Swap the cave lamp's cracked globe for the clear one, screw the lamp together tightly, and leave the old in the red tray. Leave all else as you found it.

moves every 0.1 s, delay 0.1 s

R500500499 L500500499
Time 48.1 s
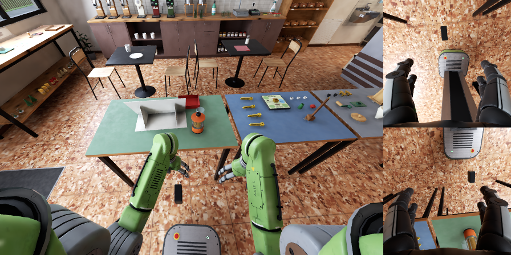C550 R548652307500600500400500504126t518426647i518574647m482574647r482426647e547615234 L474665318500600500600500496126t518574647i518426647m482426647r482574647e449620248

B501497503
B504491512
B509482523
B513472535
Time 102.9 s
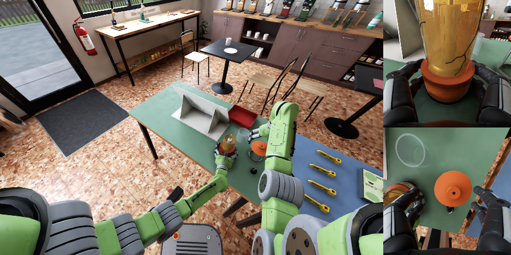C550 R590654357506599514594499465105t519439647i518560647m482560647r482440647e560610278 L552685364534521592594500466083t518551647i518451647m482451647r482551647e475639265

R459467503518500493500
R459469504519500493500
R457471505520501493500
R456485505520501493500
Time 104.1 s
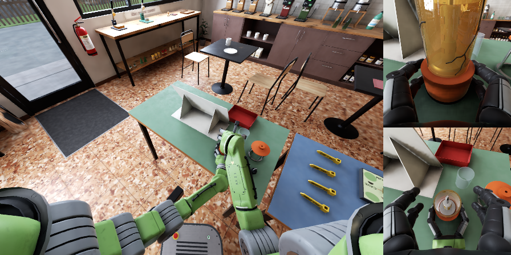C550 R552651364527568568593500464105t519439647i518560647m482561646r482440647e546630248 L553685364534521592594500466083t518551647i518451647m482451647r482551647e475639265

hold
R499504499t499503499i500499499m500497500r500502499
R499508499t499505499i500497499m500494500r500504499
R499509500t500505500i500496500r500504500
R499508500t500503500i500495500m500494500r500506500
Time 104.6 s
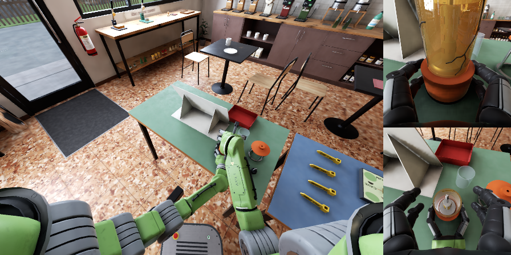C550 R552653364527568568593500464099t518443646i518558646m482557646r482443646e546631247 L553685364534521592594500466083t518551647i518451647m482451647r482551647e475639265

R499508499t500502500i500495500m500494500r500506500
R499509499t500502500i500495500m500494500
R500509499t500502500i500495500m500494500r500506500
R500509499t500503500i500495500m500494500r500506500
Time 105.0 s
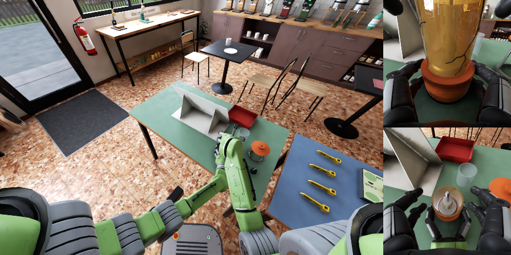C550 R552657364526568568593500464091t518446646i518552647m482550646r482448646e546632246 L553685364534521592594500466083t518551647i518451647m482451647r482551647e475639265

R500509499t500504500i500495500m500494500r500506500
R499508499t500504500i500495500m500494500r500506500
R499508499t500504500i500495500m500495500r500506500
R499508500t500504500i500495500m500495500r500506500
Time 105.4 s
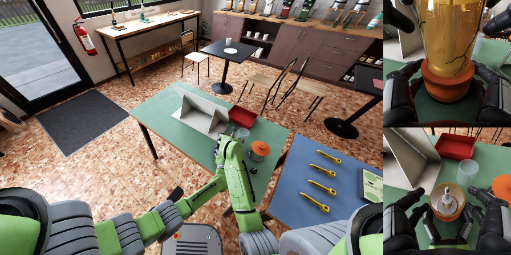C550 R552661364527568568593500464081t518450646i518547647m482544646r482455646e547633246 L553685364534521592594500466083t518551647i518451647m482451647r482551647e475639265

R499505500t500504500i500495500m500495500r500505500
Rt500504500i500495500m500495500r500505500
Rt500504500i500495500m500495500r500505500
Rt500505500i500495500m500500501r500500501
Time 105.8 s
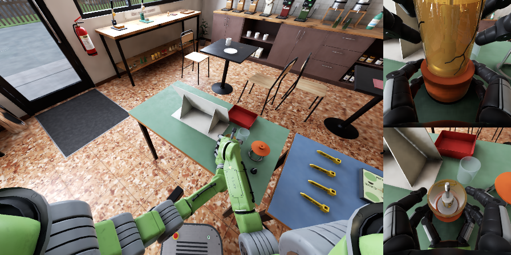C550 R552664364527568568593500464071t518455646i518541647m482540646r482460646e547633246 L553685364534521592594500466083t518551647i518451647m482451647r482551647e475639265

Rt500505500i500495500
Rt500505500i500499500
Rt500505500i500501500
Rt500501500i500501500m500500499
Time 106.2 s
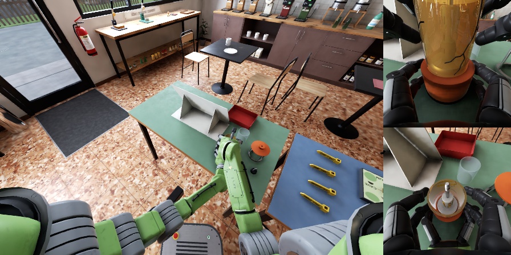C550 R552663364527568568593500464063t518460646i518539647m482541647r482459647e547633246 L553685364534521592594500466083t518551647i518451647m482451647r482551647e475639265

Rt500504500i500490499m500492499r500508499
Rt500510499i500481497m500483497r500516497
Rt500515497i500476495m500477495r500522495
Rm500479496r500521496
R500494499
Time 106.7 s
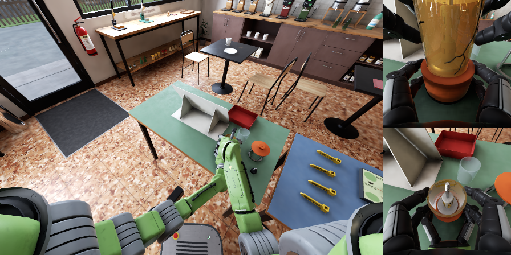C550 R552663364527568568593500464059t518462647i518537646m482538646r482462647e547633246 L553685364534521592594500466083t518551647i518451647m482451647r482551647e475639265

R500487499t500513498
R499475499
R499464499
R499458499
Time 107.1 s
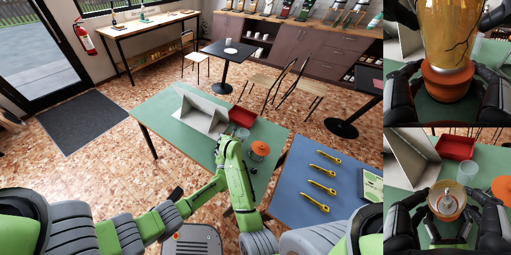C550 R552656364526568569593500464058t518463646i518537646m482538646r482462646e546631247 L553685364534521592594500466083t518551647i518451647m482451647r482551647e475639265

R499458499
R499457500
R500457500
R505461502
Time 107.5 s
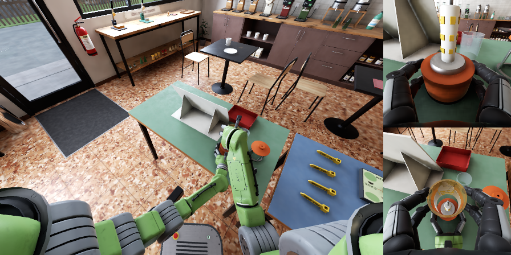C550 R552637364526568569593500464058t519463646i518537646m482538646r482462646e546626252 L553685364534521592594500466083t518551647i518451647m482451647r482551647e475639265

R512469506
R527483514
R541498521
R544511526
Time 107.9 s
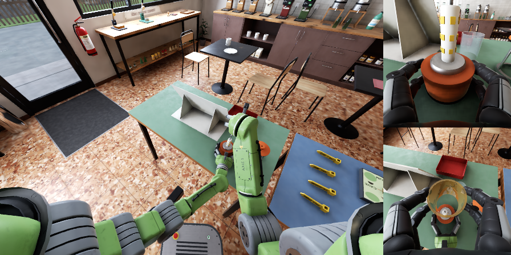C550 R561627369526568568593500464058t519463646i518537646m482538646r482462646e547622260 L553685364534521592594500466083t518551647i518451647m482451647r482551647e475639265

R541520530
R537525533
R534527535
R530527537
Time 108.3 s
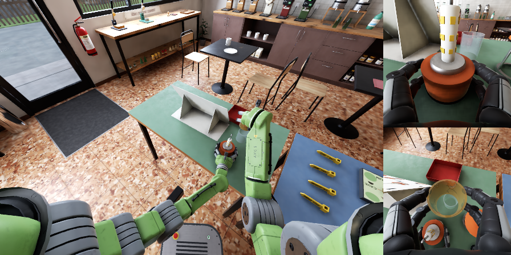C550 R579636382526569568593500464058t519463646i518537646m482538646r482462646e552623271 L553685364534521592594500466083t518551647i518451647m482451647r482551647e475639265

R527526539
R523526541
R519526544501500500500
R514526546
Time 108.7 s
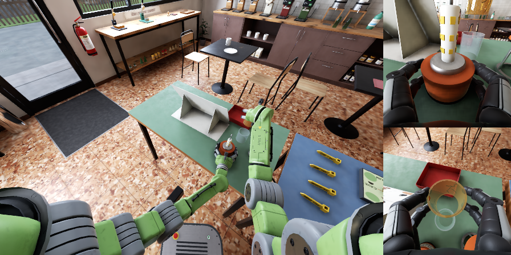C550 R590648400526569568593500464058t519463646i518537646m482538646r482462646e557620287 L553685364534521592594500466083t518551647i518451647m482451647r482551647e475639265

R510524547
R507522544
R505520541
R502515530e506469534
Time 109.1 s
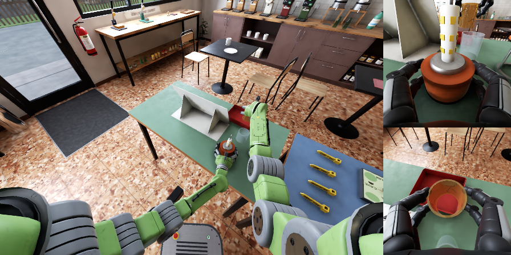C550 R596659421527569568593500464058t519463646i518537646m482538646r482462646e562610305 L553685364534521592594500466083t518551647i518451647m482451647r482551647e475639265

R499505513e503481517
Re500496504
hold
hold
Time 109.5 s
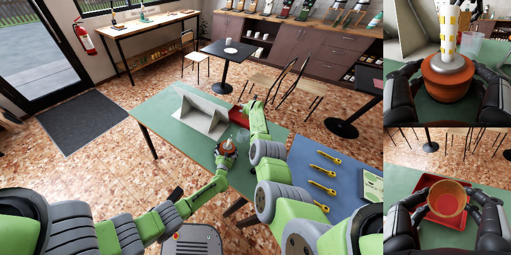C550 R596662426526568568593500464058t519463646i518537646m482538646r482462646e562606309 L553685364534521592594500466083t518551647i518451647m482451647r482551647e475639265

hold
R498511499
R498522499
R498527499
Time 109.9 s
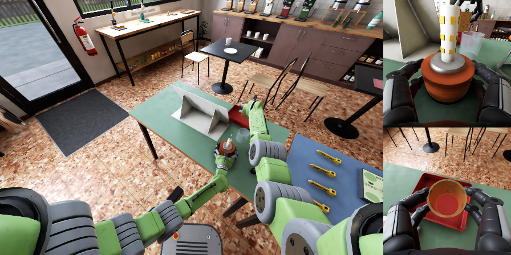C550 R596664427526568568593500464058t519463646i518537646m482538646r482462646e562606310 L553685364534521592594500466083t518551647i518451647m482451647r482551647e475639265

R499524499
R499519499
R499512498
R499505498
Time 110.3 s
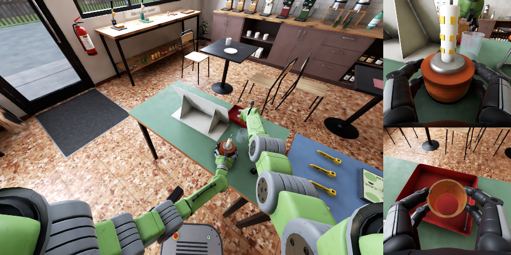C550 R596675427526568568593500464058t519463646i518537646m482538646r482462646e563604314 L553685364534521592594500466083t518551647i518451647m482451647r482551647e475639265

hold
hold
R498499497
hold
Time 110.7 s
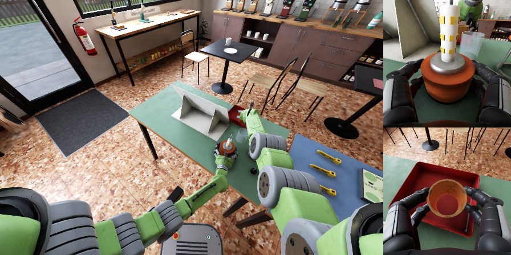C550 R596676427526568568593500464058t519463646i518537646m482538646r482462646e564603314 L553685364534521592594500466083t518551647i518451647m482451647r482551647e475639265

hold
R499500498t500510499i500484497m500485498r500515498
Rt500503500i500494500m500495500r500505500
Rt500499500i500501500m500501500r500499500
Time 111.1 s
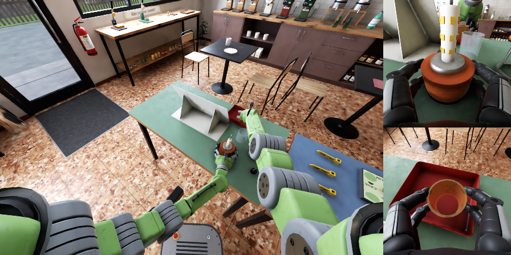C550 R596677427526568568593500464059t519462646i518537646m482538646r482462646e563603314 L553685364534521592594500466083t518551647i518451647m482451647r482551647e475639265

R499499497t500499500i500501500m500501500r500499500
R499498497t500498500i500502500m500502500r500498500
R499497498t500498500i500502500m500502500r500498500
R499490499t500495500i500506500m500506500r500495500
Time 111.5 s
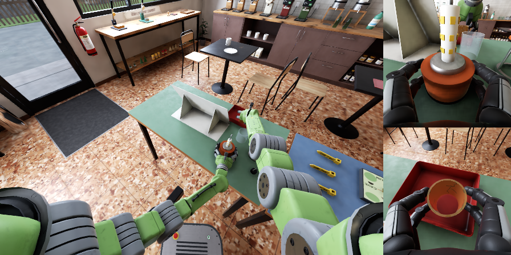C550 R596677427526568568593500464063t519460646i518539647m482540646r482460647e563604314 L553685364534521592594500466083t518551647i518451647m482451647r482551647e475639265

R499482498t500490500i500511500m500510500r500490500
R498473495499499500500t500486500i500515500m500514500r500486500
R497468490496498500500
R493476477490495502500
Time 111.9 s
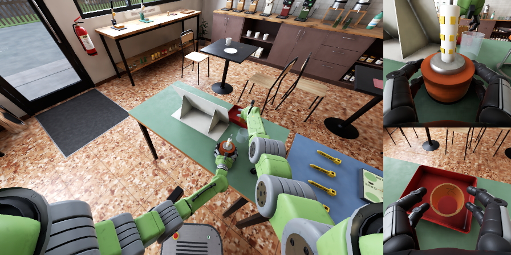C550 R595668426526569568594500465087t519448647i518551647m482552647r482449647e562606309 L553685364534521592594500466083t518551647i518451647m482451647r482551647e475639265

R488489465483491503500
R485496459480490504500
R485498458479490504500
R485499458479489504500
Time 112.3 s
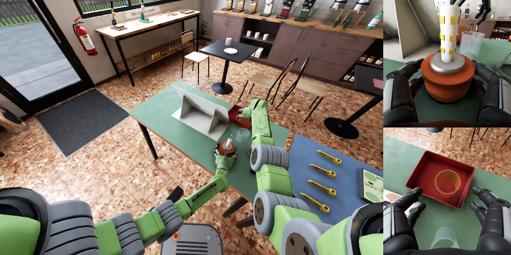C550 R591664413516582554597497475095t519445647i518555647m482555647r482445647e562605304 L553685364534521592594500466083t518551647i518451647m482451647r482551647e475639265

R485499458478489505500e502489499
R485500457478489505500e502492502
R486500461480490504500e501493503 Le500502500
R491499476487494502500e501493505
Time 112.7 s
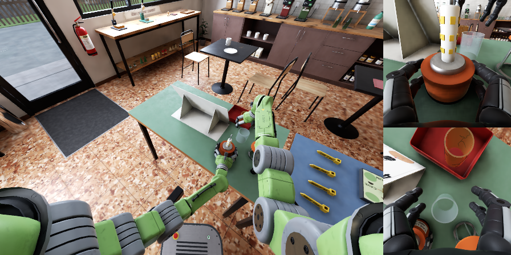C550 R584665392503597526600499494095t519445647i518556647m482556646r482445647e562602301 L553686364534521592594500466083t518551647i518451647m482451647r482551647e475640265

R496499490e501495505
Re501496505
R500500499
R500500499t500505500i500497500m500497500r500503500
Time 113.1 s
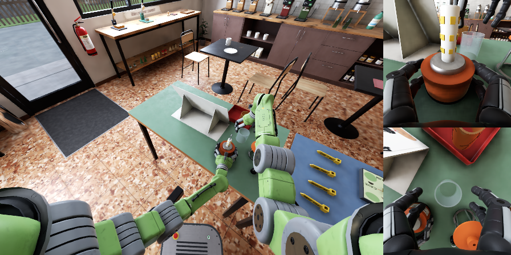C550 R582664387501598518600500498095t519445647i518556647m482556646r482445647e562601301 L553685364534521592594500466083t518551647i518451647m482451647r482551647e475640265

R501505499t500507500i500495500m500495500r500505500
R501511500m500495500
R500514500t500502500i500495500m500495500r500505500
R500514499i500495500m500495500r500505500
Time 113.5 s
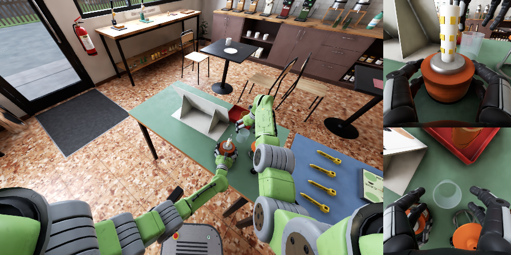C550 R583667388501598518600500498085t519450647i518552647m482552646r482448647e563602302 L553685364534521592594500466083t518551647i518451647m482451647r482551647e475640265

R499513499500500500500t499500500i500495500m500495500r500505500
R499513499t500502500i500495500m500495500r500505500
R499514499t500503500i500495500m500495500r500505500
R500513499t500504500i500495500m500495500r500505500
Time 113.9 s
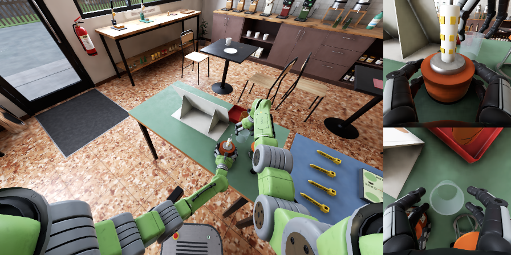C550 R583674388501598517600500498078t518452647i518546647m482546646r482454647e563605302 L553685364534521592594500466083t518551647i518451647m482451647r482551647e475640265

R499508499i500495500m500495500r500505500
Rt500503500i500495500m500495500r500505500
Rt500504500i500495500m500495500r500505500
Rt500505500i500495500m500495500r500505500
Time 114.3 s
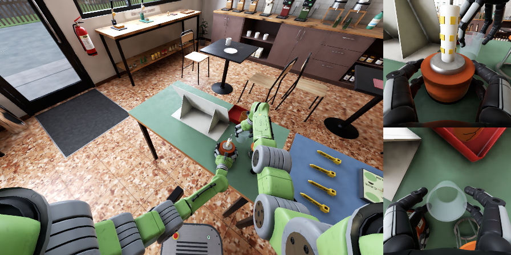C550 R583677388501598517600500498070t518455647i518541647m482541646r482459647e563605302 L553685364534521592594500466083t518551647i518451647m482451647r482551647e475640265

Rt500505500i500495500m500495500r500505500
Rt500505500i500495500m500495500r500505500
Rt500505500i500495500m500500501r500499500
Rt500505500i500501500m500501500r500499500
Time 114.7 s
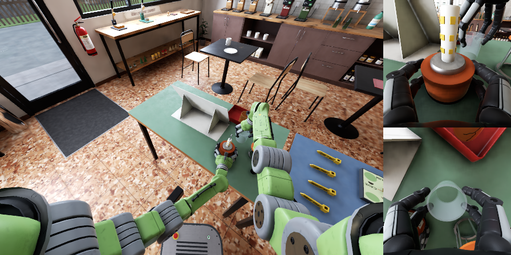C550 R583677388501598518600500498060t518461647i518536647m482537647r482462647e563605302 L553685364534521592594500466083t518551647i518451647m482451647r482551647e475640265

Rt500501500i500501500
R499498499t500505500i500492499m500491499r500510499
R499494499t500510498i500482496m500482497r500517497
R499487499t500514497i500476494m500477495r500523495
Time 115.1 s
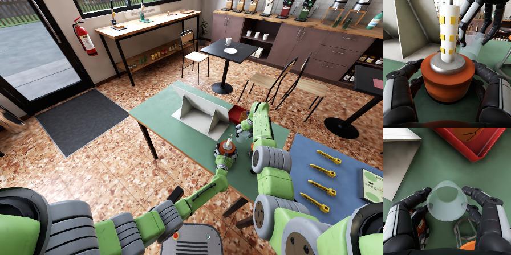C550 R583677388501598517600500498056t518464647i518536647m482537647r482463647e563605302 L553685364534521592594500466083t518551647i518451647m482451647r482551647e475640265

R498474498t500514497
R496462496i500479495
R491453493
R487449489
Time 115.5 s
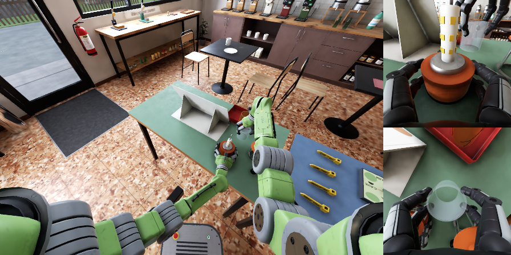C550 R582665387501598518600500498054t519464646i518534646m482535646r482463646e561601300 L553685364534521592594500466083t518551647i518451647m482451647r482551647e475640265

R484446487
R483446487
R481448486
R478451483
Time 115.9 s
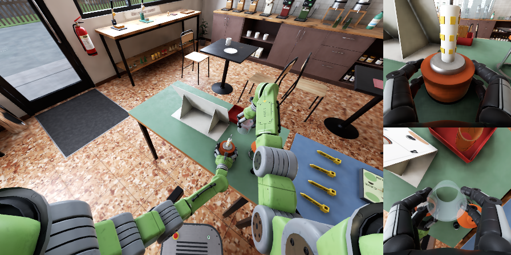C550 R576645382501598519600500498054t519464646i518534646m482535646r482463646e559596296 L553685364534521592594500466083t518551647i518451647m482451647r482551647e475640265

R470462477
R462475471e484499481
R457489467
R459499468
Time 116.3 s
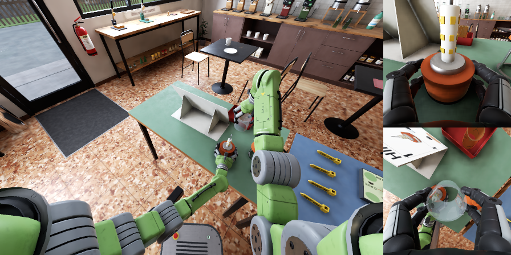C550 R562627371501598519600500498054t519464646i518534646m482535646r482463646e551593286 L553685364534521592594500466083t518551647i518451647m482451647r482551647e475640265

R473501479
R490501491
hold
hold
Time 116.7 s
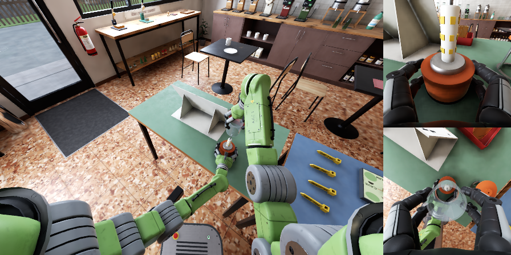C550 R553628364501598518600500498054t519464646i518534646m482535646r482463646e549595281 L553685364534521592594500466083t518551647i518451647m482451647r482551647e475640265

R499516500e500517503 Le500499500
R500533500e500532502 Le501498501
R500541499e500532498 Le501498501
R500542499
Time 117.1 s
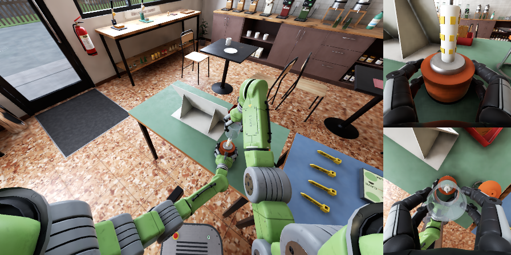C550 R553637365501598517600500498054t519464646i518534646m482535646r482463646e549604281 L553684364534521592594500466083t518551647i518451647m482451647r482551647e475639265

R499543499
R499541499500500500500
R499534499
R500524499
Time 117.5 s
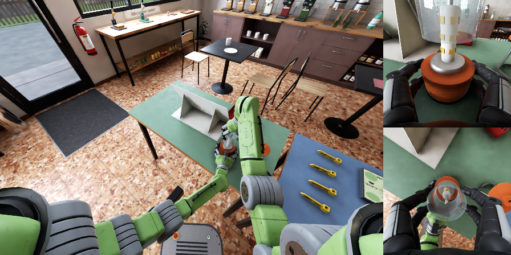C550 R553654364501599517600500498054t519464646i518534646m482535646r482463646e549611279 L553684364534521592594500466083t518551647i518451647m482451647r482551647e475639265

R500517498
R499512498
R499506499
hold
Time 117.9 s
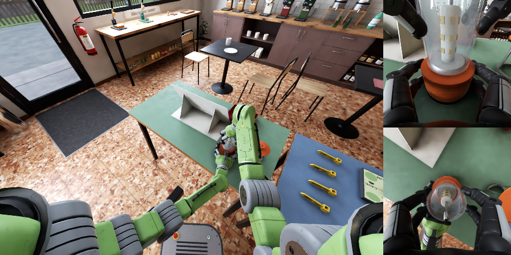C550 R553663364501599517600500498054t519464646i518534646m482535646r482463646e549616278 L553684364534521592594500466083t518551647i518451647m482451647r482551647e475639265

hold
R500500499t500510498i500484497m500485497r500516497
Rt500503499i500495499m500495499r500506499
R499500499t500499500i500501500m500501500r500499500
Rt500499500i500501500m500501500r500499500
R499499499t500498500i500502500m500502500r500498500
R499497499t500498500i500502500m500502500r500498500
R499492499t500494500i500507500m500506500r500494500
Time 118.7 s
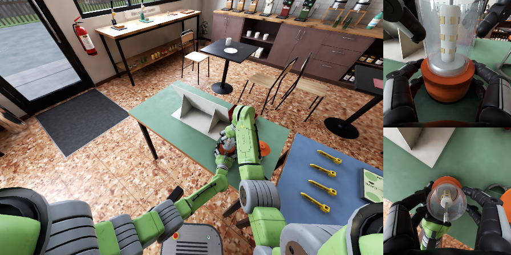C550 R553663364500599517600500498058t519462646i518536646m482537646r482461646e549616278 L553684364534521592594500466083t518551647i518451647m482451647r482551647e475639265

R500485499t500490500i500512500m500511500r500489500
R500473499t500485500i500516500m500515500r500485500
R500462499t500483500i500518500m500518500r500483500
R501459499t500482500i500518500m500518500r500482500
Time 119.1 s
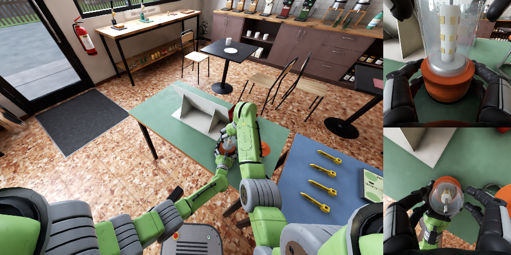C550 R553656364500598517600500498078t519452647i518547647m482547647r482452647e549613279 L553684364534521592594500466083t518551647i518451647m482451647r482551647e475639265

R506462498i500515500m500515500r500486500
R524475495497503500500t500492500
R543490492495505501500
R551506491494506501500
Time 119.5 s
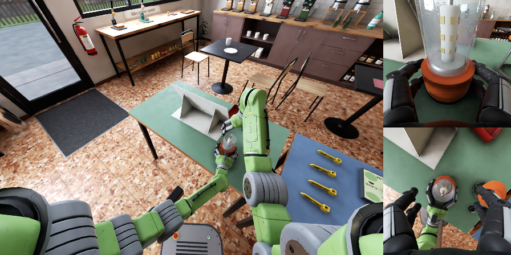C550 R561641363501599515600500495117t519434647i518567647m482566647r482433647e553604281 L553684364534521592594500466083t518551647i518452647m482451647r482551647e475639265

R552516491494506500500
R550525491494506500500 Li499542492m499542492r499455493
R548529491494505500500
R547531491495505500500
